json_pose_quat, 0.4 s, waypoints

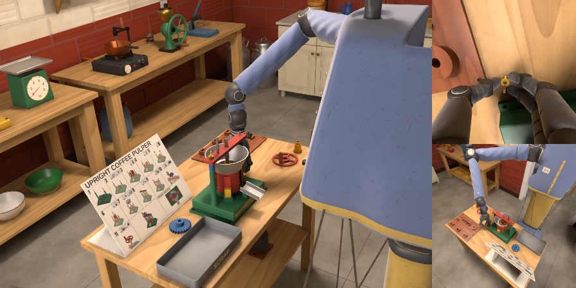R 654 -398 14, 4 -2 -100, -94 33 -4, 15, tips 0 -19 176, 15 18 178, -15 18 178. Base. Camera -177 1094 1057, 47 -75 -47, -86 -50 -6
{"arm": {"position": [0.654, -0.398, 0.014], "rotation": [0.010, -0.581, 0.814, -0.018], "gripper": 0.015, "thumb": [0.000, -0.019, 0.176], "index": [0.015, 0.018, 0.178], "middle": [-0.015, 0.018, 0.178]}, "base": [0.000, 0.000, 0.000]}

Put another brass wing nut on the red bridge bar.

{"arm": {"position": [0.653, -0.397, 0.010], "rotation": [0.011, -0.581, 0.814, -0.019], "gripper": 0.007, "index": [0.015, 0.016, 0.178], "middle": [-0.015, 0.011, 0.178]}}
